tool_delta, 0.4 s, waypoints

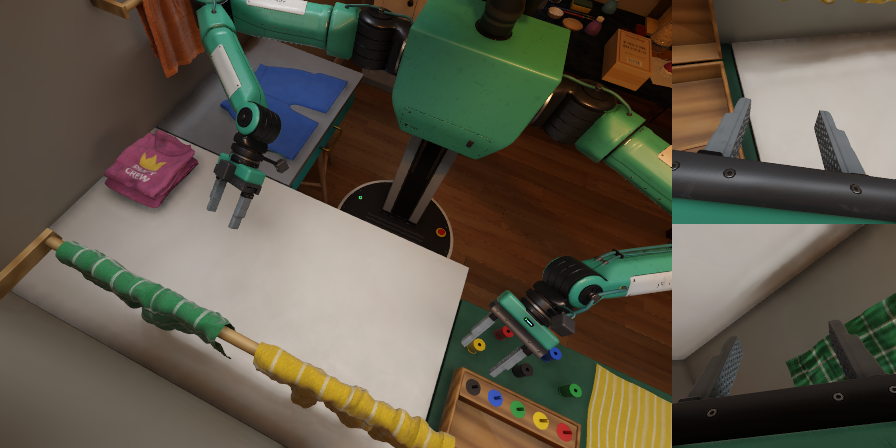R -186 662 386, -35 62 -70, 68 -33 -65, 80. L 335 660 103, -62 60 -50, -66 -6 75, 59. Base. Camera 1664, 8 87 49, 100 -9 0

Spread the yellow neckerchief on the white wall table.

R504577525475491474494 L521486520492515506500 B500500500
